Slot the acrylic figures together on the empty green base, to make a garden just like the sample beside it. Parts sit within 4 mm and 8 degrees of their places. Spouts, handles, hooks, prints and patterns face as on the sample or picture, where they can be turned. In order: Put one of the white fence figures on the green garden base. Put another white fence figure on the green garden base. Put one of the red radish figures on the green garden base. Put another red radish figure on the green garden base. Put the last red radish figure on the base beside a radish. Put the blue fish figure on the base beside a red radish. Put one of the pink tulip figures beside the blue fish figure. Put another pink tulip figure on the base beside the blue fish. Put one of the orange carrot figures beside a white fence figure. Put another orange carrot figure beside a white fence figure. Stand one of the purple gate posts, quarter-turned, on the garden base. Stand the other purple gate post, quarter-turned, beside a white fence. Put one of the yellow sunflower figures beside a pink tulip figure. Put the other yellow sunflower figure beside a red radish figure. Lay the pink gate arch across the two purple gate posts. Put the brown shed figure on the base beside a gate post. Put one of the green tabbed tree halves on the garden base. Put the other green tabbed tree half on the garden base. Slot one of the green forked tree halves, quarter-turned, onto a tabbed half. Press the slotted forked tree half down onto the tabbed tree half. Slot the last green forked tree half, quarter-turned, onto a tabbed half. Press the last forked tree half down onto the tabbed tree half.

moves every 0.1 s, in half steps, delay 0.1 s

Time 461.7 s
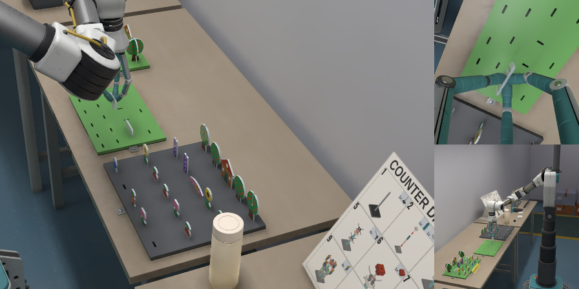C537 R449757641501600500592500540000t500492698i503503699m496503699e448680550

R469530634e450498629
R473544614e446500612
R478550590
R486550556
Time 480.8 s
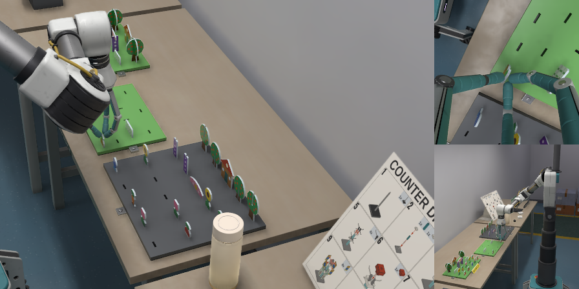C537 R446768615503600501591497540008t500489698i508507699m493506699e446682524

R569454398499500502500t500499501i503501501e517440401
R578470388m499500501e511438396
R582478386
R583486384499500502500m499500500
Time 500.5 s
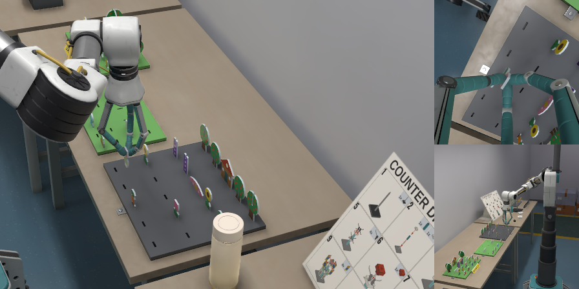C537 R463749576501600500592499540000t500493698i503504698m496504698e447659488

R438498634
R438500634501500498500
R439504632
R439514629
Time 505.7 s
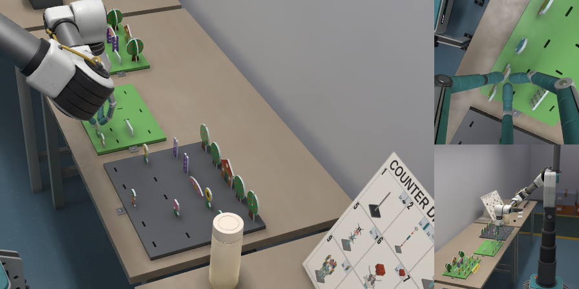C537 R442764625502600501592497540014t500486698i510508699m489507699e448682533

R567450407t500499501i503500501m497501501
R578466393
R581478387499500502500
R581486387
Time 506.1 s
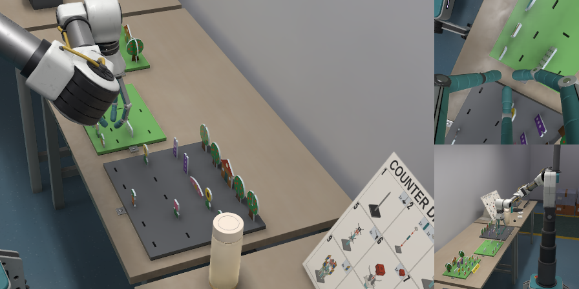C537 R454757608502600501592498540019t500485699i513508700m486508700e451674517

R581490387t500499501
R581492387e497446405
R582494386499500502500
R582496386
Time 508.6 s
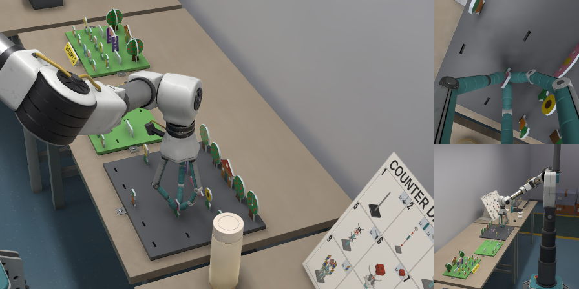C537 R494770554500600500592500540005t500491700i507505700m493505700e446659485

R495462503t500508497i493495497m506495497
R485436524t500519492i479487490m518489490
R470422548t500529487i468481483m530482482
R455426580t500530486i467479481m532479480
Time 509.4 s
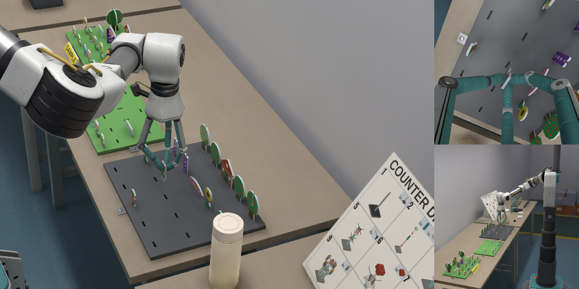C537 R483755574501600500592499540000t500494699i504504698m496504699e450659492

R426486626
R426490626
R427492627501500498500
R427496627i470477481m531478480e512538600
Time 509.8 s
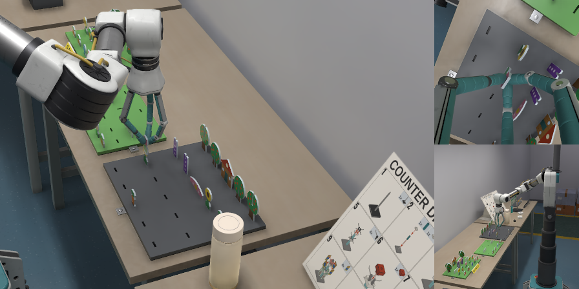C537 R473753593501600500592500540000t500494699i504504698m496504699e452664503

R427498627e509534603
R427502627e504532609
R426504626e497534614
R426508626501500498500e490534616
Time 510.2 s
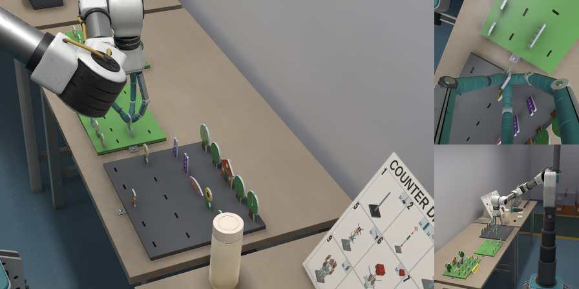C537 R460754616501600500592499540000t500494699i504504698m496504699e454672525

R427512625e483532618
R429520623e476530617
R432530619m530477481e470530614
R441542602e466528600
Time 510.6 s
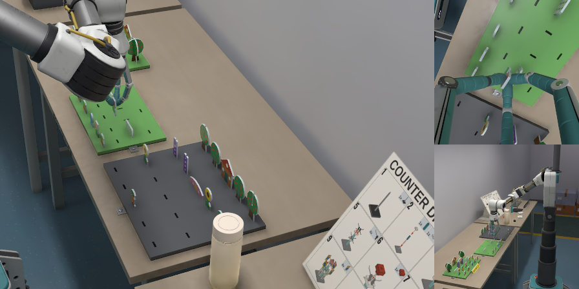C537 R450756634501600500592499540000t500494699i504504698m496504699e452676540

R454550582i471476482
R468548552501500498500
R482542527
R491526511
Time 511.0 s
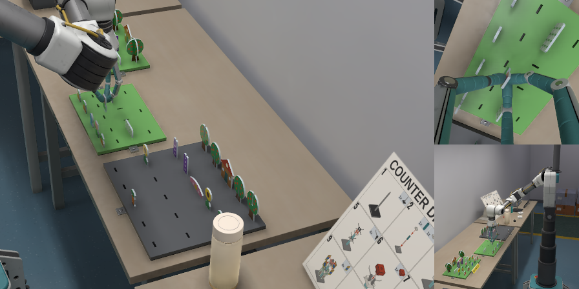C537 R443764647502600500592498540000t500493699i504504698m496504699e446680555

hold
hold
hold
hold
hold
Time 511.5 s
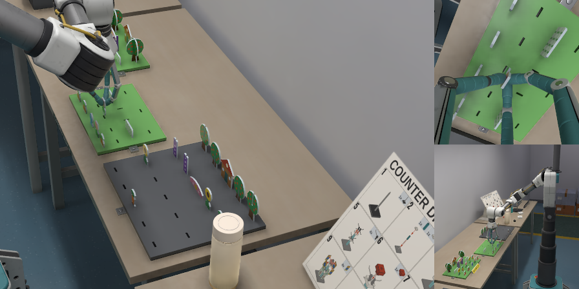C537 R442767648502600501592498540000t500493699i504504698m496504699e445682557

R497500500
hold
R497502497i472475482m529476481
R497504497
R497508497
R497510500
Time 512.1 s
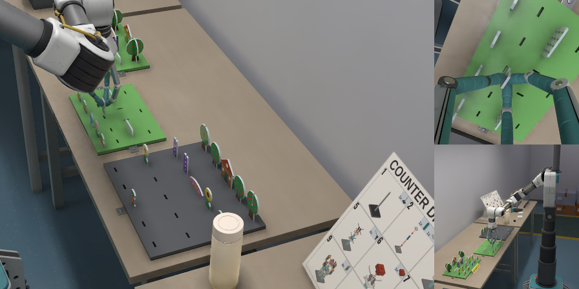C537 R442767648502600501592498540000t500493699i504503698m496503699e445682556

R497512500
R496512502
R497514500
R497514500
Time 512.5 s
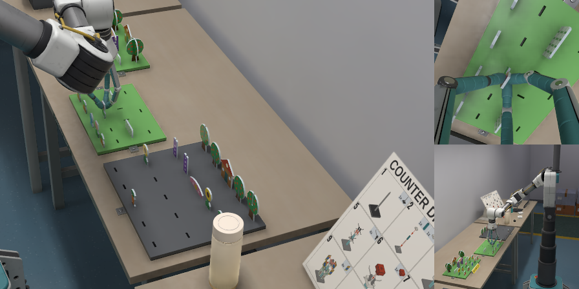C537 R442769648502600501592498540000t500493699i504503698m496503698e444683557

R497516500
hold
hold
hold
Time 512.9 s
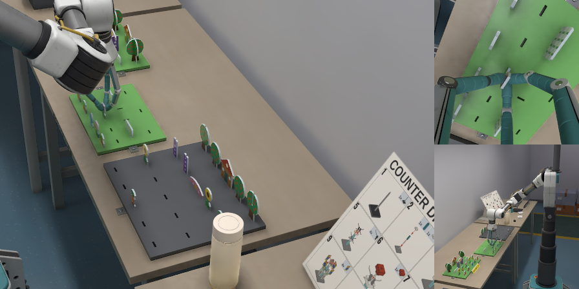C537 R442771648502600501592498540000t500493699i504503698m496503698e443683557

R498504499t500515494i486487492m515488492
R500502500t500499500i500500501m500500501
R500500500i501500500m499500500
R498498499t500499500i501501500m499501500
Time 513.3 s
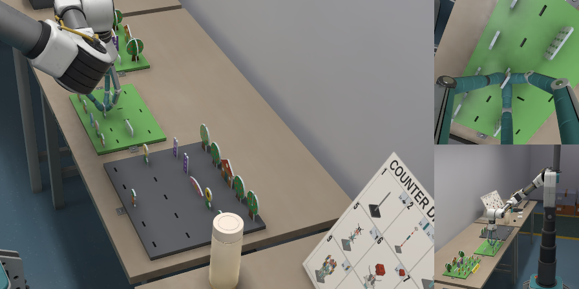C537 R442771648502600501592498540003t500490699i505504699m495504699e443683557

R497482500t500499499i501501499m499501499
R500464497t500498500i502501500m498501500
R513436482t500494500i506503500m493503500
R530422459i507503501e539464454
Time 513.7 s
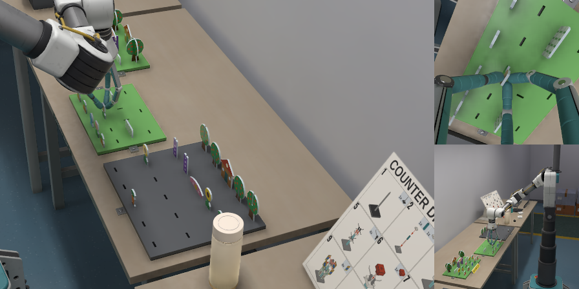C537 R443767647502600501592498540010t500487699i508506699m492506699e445682556

R550424432t500497500
R567438410m498501500
R576456394499500502500i501500500
R582466389
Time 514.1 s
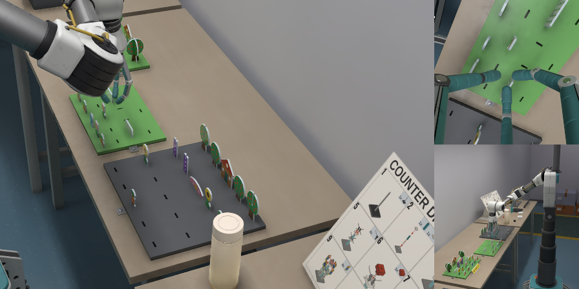C537 R453756634502600501592498540019t500484699i513508699m487508699e452676542

R584476387e523462393
R584482387e518460397
R584486387
R585490386
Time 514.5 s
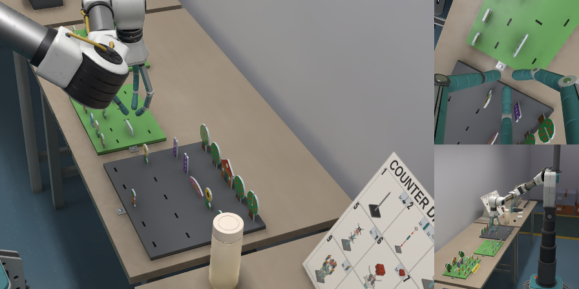C537 R465753618502600501592498540019t500484699i514508699m487508699e454672528

R585492386499500502500
R585494386
R583496384
R585496386e494462424
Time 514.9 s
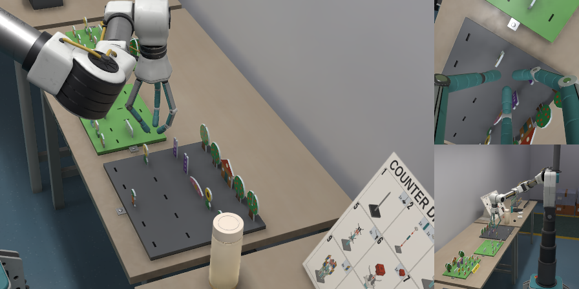C537 R481752596501600501592499540019t500484699i514508699m487508699e454665509

R583498384e493462428
R585498386e492462435
R585504386
R585506386
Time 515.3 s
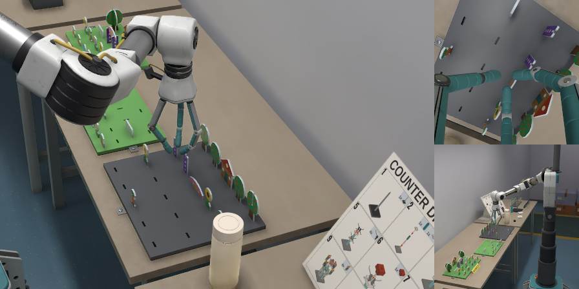C537 R496752577501600501592499540019t500484699i514508699m487508699e453659498

R585510386
R582516386
R581526387
R577536395
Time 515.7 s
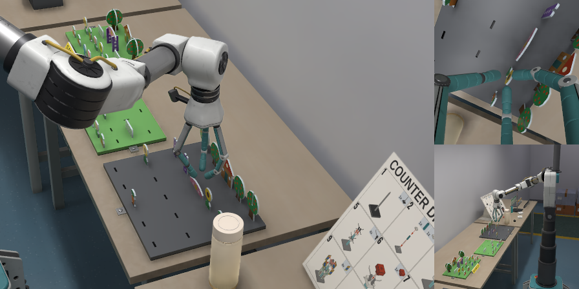C537 R510756558500600501592500540019t500484699i514508699m487508699e451656492

R560550417
R541562443497500500500
R520560470e503522527
R508548488498500499500e505518522
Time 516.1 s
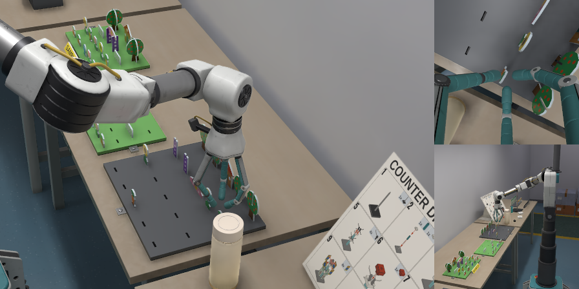C537 R518765547500600500591500540019t500484699i514508699m487508699e451659493

R501528496
hold
hold
hold
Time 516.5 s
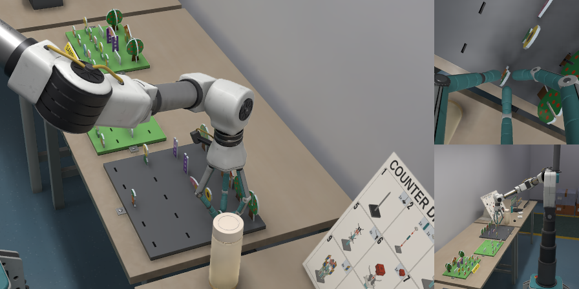C537 R519769546500600500592500540019t500484699i514508699m487508699e451660494

hold
Rt500504500i496497500m503498500
R497498500
R497500500t500504500i496498500m503498500
Rt500504500i496498500m503498500
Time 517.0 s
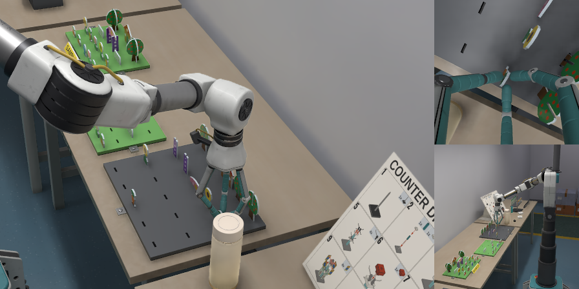C537 R519769546500600500592500540011t500488699i510505699m490506699e451660494

Ri496498500m503498500
R497494500t500504500i496498500m503498500
R497480500t500499500i500499500m503498500
R496458502m504497500
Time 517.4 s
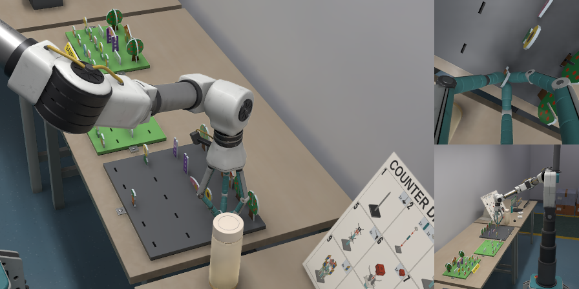C537 R519769546500600500592500540006t500490700i507505700m492505699e451660494

R488426511i500500499m504497500
R476402524m504497500
R457398547t500506498i492496497m506496497
R437406570t500517494i479488491m519489490
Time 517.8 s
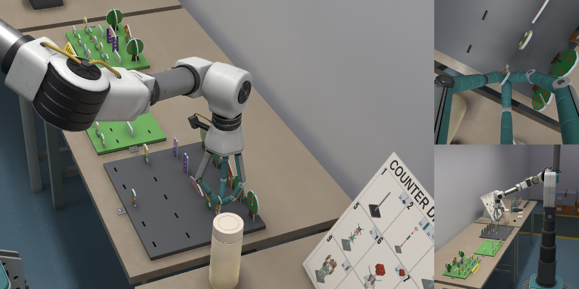C537 R516756549501600500592499540003t500489699i506504699m495503700e450655490

R420426590t500526489i468482483m530483482
R411448600t500527488i467481481m533481480e508494512
R404466605i467480481
R403478609
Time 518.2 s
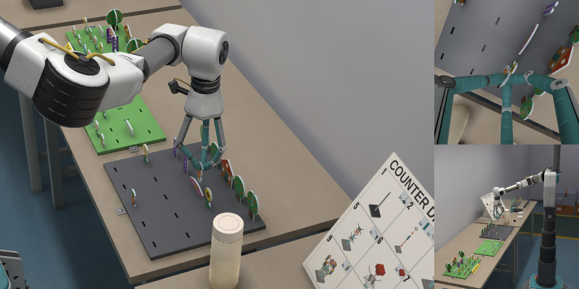C537 R503746565501600500592499540000t500492698i503503698m496502699e451653491

R402488611
R402496611
R402502611
R402506611e512534563
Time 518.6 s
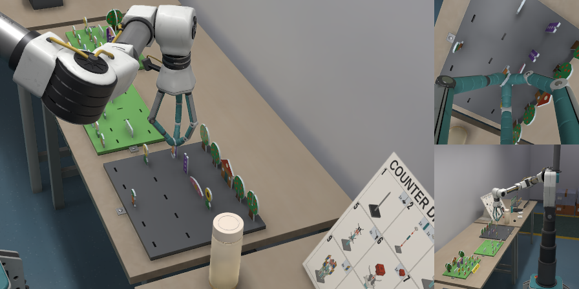C537 R489745581501600500592499540000t500492698i503503698m496502699e453656496

R402510611e511536570
R402514611e508538573
R403520609e503544579
R403528607501500498500e499546584
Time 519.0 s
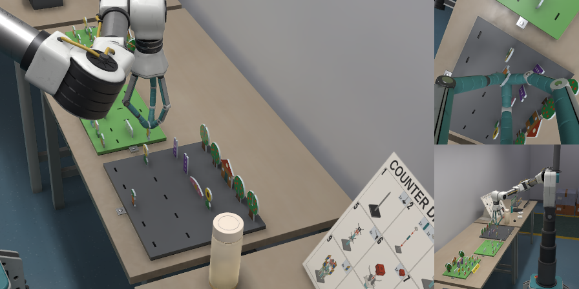C537 R472748601501600500592499540000t500492698i503503698m496502699e455665512

R406540604
R412554596
R429566579
R448572558
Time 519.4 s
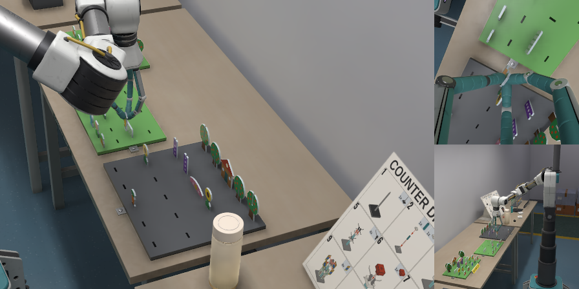C537 R458756617501600500592499540000t500492698i503503698m496502699e453673526

R467564535
R483550517
R492530506
hold
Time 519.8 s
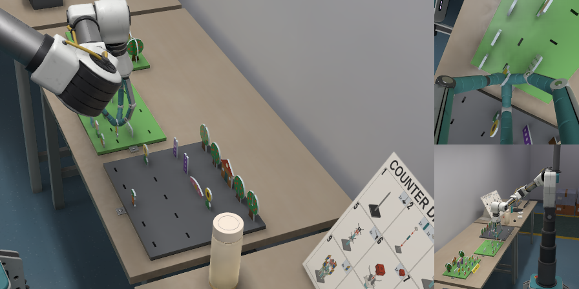C537 R454765622501600500592499540000t500492698i503503698m496502699e451678531

hold
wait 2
R499498502497496497500
R497500503495490493500
R497502503494488492500
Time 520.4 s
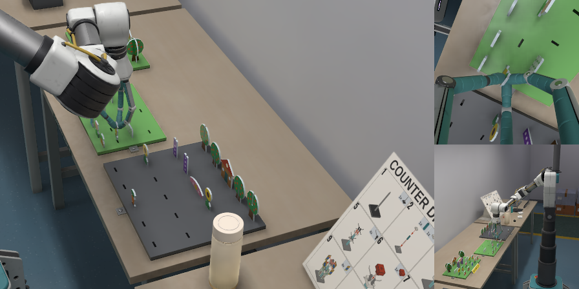C537 R454766622502600500591499541000t500492698i503503698m496502699e450679532

R496506502
R497508500497496497500
R497510500
R499512502
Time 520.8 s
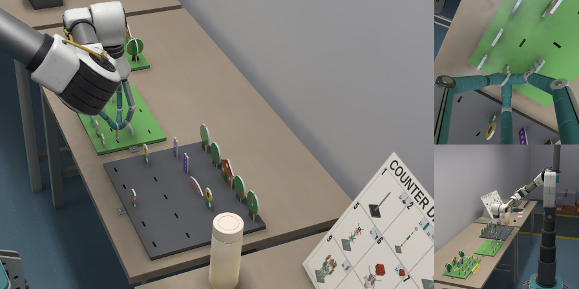C537 R454767622505600498589497545000t500492698i503503698m496502699e450679533

R499512502
R497512500
R497514500
R496514499
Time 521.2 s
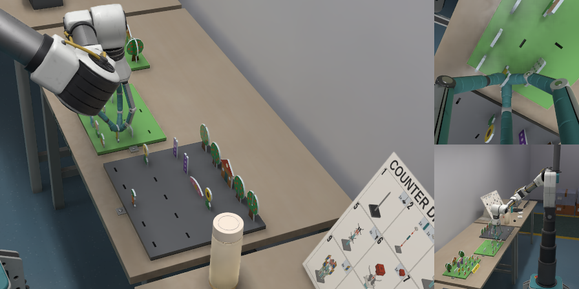C537 R454769622505600497589497545000t500492698i503503698m496502699e450680534

hold
Ri468480481
hold
hold
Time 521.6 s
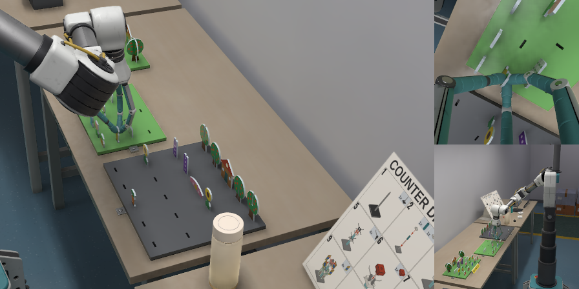C537 R454770622505600498589497545000t500492698i503503698m496503699e449680534

R498504499t500513495i483490492m518490491
R500500500t500499500i500500501m500500501
Ri501500500m499500500
R500496500t500499500i501500500m499500500e504492501
R497484500t500499500i501500499m499501499e508488499
R498466496t500498500i502501500m498501500
